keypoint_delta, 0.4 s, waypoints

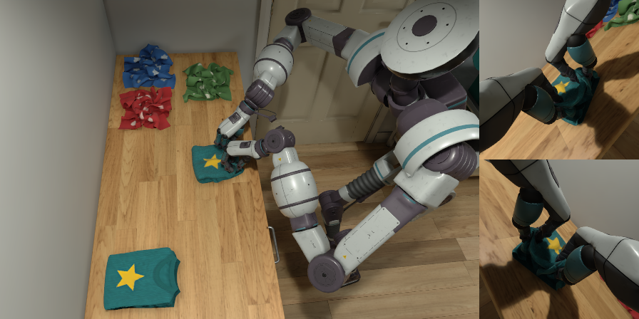R 9 1173 974, -18 98 -3, -80 -16 -58, 0, tips 18 43 153, 29 62 153, 11 64 156. L 39 1171 875, -19 98 -4, 96 18 -22, 0, tips 22 -44 154, 31 -63 155, 7 -60 152. Base. Camera 2019, 4 79 61, 100 -5 0

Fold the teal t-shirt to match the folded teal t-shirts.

R504507501498500500498500500t508537485i500482491m497484492 L503507500501500500501500500t504462483i497526489m500506497 B500500500
